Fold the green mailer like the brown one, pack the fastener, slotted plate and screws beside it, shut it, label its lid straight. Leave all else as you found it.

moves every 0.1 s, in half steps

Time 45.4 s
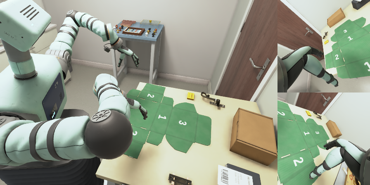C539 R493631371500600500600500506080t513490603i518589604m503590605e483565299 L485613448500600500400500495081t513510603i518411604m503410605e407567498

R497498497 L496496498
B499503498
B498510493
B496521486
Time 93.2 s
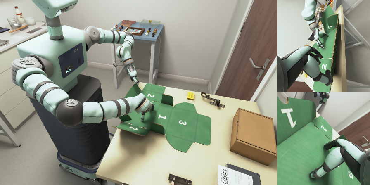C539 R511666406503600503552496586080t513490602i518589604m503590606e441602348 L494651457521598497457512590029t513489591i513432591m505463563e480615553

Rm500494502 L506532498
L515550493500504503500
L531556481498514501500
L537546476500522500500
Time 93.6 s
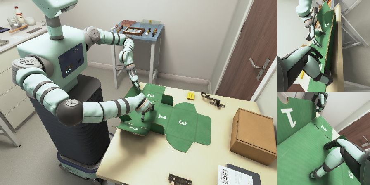C539 R511666406503600502552497586080t513490602i518589604m503590605e441602348 L497660455520598496462512592029t513489591i513432591m505463563e479621552

L531518481501524502500
L524496488500522503500
L522492489498520504500
L527490485498520504500
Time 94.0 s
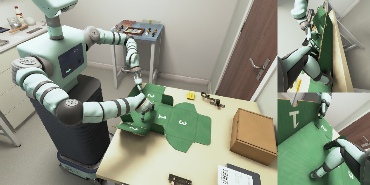C539 R511666406503600502552497586080t513490602i518589604m503590605e441602348 L501662452518598493476511596029t513489591i513432591m505463563e482618550

Rt501504501 L533484474496520508500
Rm500494502 L535480460498520513500
L527480448499518514500
L513482442498518513500
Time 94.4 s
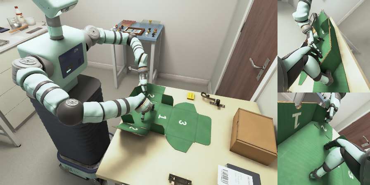C539 R511666406502600502552497586080t513489602i518589604m504589605e441602348 L508658444509599489491512599030t513490591i513432591m505463563e488614542

L495490441498518513500t499499499
L479496444500518513500
L466504450500518513500
L457510458500516513500
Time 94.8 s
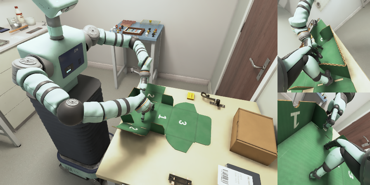C539 R511666406502600502552497586080t513489602i518589604m504589605e441602348 L505657433499599488502512599029t513489591i513432591m505463563e492616531

Rm499495502 L454512471501516510500
L456514482501514510500
L461514491499510508500
L471510496500508506500
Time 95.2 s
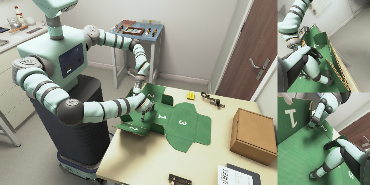C539 R511666406502600502552497586080t513490602i518589604m504590605e441602348 L493660427489599489513512598029t512489590i513432591m505463563e493619526

Rt500504501m499494503 L484506500t501501500
L493504501
L498502501501500502500
Rm499495503
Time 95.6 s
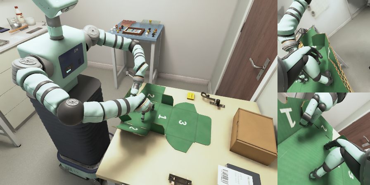C539 R511666406502600502552497586080t513490602i518589604m503589605e441602348 L491661427488599490515512598029t512489590i513432591m505463563e493620526

hold
L510496499499498498500t501501500
Rm499495503 L533488501499492496500
L553484510499486493500
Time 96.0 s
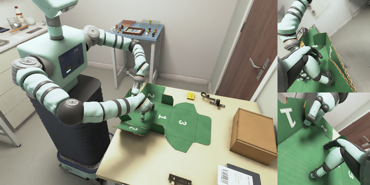C539 R511666406502600502552497586080t513490602i518589604m503590605e441602348 L494660427490599489513512598029t513490591i513432591m505463563e493619526

L559482521498484488500
L556484532500482487500
Rm499495503 L548488541500482487500
L549488542499488490500
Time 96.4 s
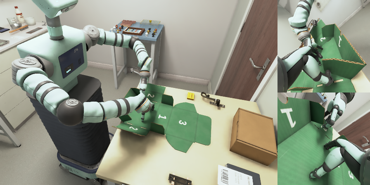C539 R511666406502600502552497586080t513490603i518589604m503590605e441602348 L505657434500599488501512599030t513490591i513432591m505463563e492615533

L566482544500498494500
L575480552500504497500
L565488568500508497500
L553500584500508497500
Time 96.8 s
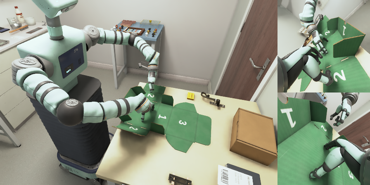C539 R511666406502600502552497586080t513490603i518589604m503590605e441602348 L519654446503599488503512599030t513490591i513432591m505463563e490612539

L546510589500508500500
L541522586500508500500
L535532578502506499500
L529538565502506499500
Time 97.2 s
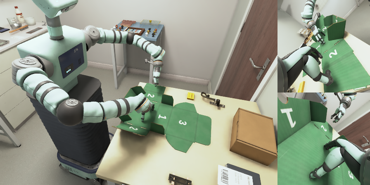C539 R511666406503600502552497586080t513490603i518589604m503589605e441602348 L528658464503599487508512599030t513490591i513432591m505463563e485613548

L523534552502506499500
L515524537
Rm499496502 L509512516
hold
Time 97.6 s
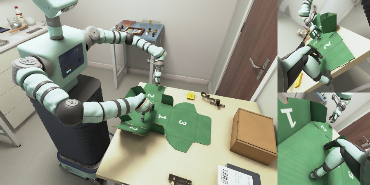C539 R511666406503600502552497586080t513490603i518589604m503589605e441602348 L531663473504599487511512599030t513490591i513432591m505463563e483615550

L502500499500500500500
hold
hold
hold
L499516496
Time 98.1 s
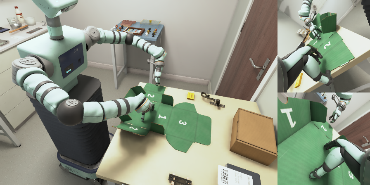C539 R511666406502600502552497586080t513490602i518589604m503589605e441602348 L531663473504599487511512599030t513490591i513432591m505463563e483615550

L498532491
L499530493
L499518496
L499508496
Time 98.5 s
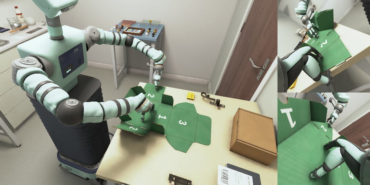C539 R511666406502600502552497586080t513490603i518589604m503589605e441602348 L530669471504599487511512599030t513490591i513432591m505463563e482618549

L499502493
Rm500497502 L498502488t499500500
L498502486
L498500488t500499500
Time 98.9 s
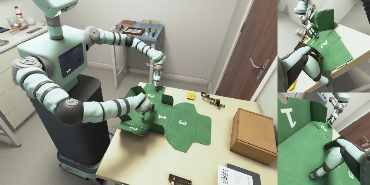C539 R511666406502600502552497586080t513490602i518589604m503589605e441602348 L530669470504599488511512599031t512491591i513432591m505463563e483618548

L499500490
Rt500505501 L501494492
L501488492t501497499
L499478490t501496499
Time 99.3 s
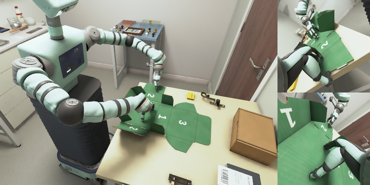C539 R511666406502600502552497585080t513489602i518589604m504589605e441602348 L530667470504599488511512599032t512492592i513432591m505463563e483618548

L497468487t501495498
L494460481
Rm499498503 L493458477
L493460470t501494497
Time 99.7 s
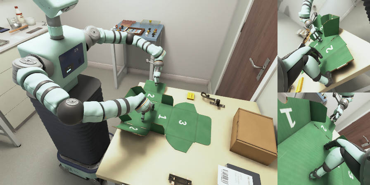C539 R511666406503600502552497585080t513489602i518589604m503589605e441602348 L529659468504599488511512599031t512492592i513432591m505463563e484614549

L490468467
Rm500499502 L491478471t501494497
L496492480t501495498
Rm500499502 L505500503
